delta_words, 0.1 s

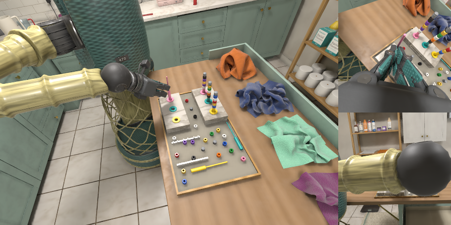R -72 450 520, 51 70 50, 71 -2 -70, 3. Camera 1383, -8 75 66, 99 11 0

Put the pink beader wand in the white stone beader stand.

R down 18 tipaway 0 close 3
